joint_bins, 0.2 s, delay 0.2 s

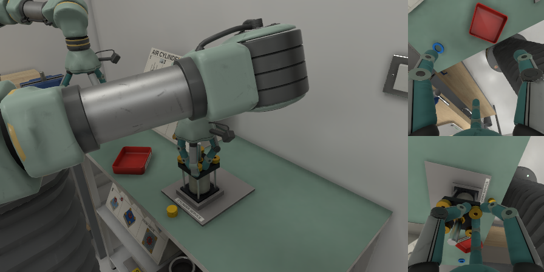R joints 100 29 -112 105 -110 86 69, 478 -127 133, -1 0 -100, -93 36 1, 21, tips 0 -19 146, 15 9 146, -17 9 147. L joints 105 55 -99 122 -115 106 -57, 411 254 223, 0 0 -100, 0 -100 0, 142, tips 0 82 147, 71 -41 147, -71 -41 147. Torso joints 386. Base. Camera 81 -571 566, 60 63 -50, 71 -70 -3

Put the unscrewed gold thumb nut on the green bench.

130 128 127 130 129 126 104 11 128 128 128 127 128 128 128 128 128 128 128 128 128 128 128 128 255 128 128 128 128 128 128 128 128 128 128 128 128 128
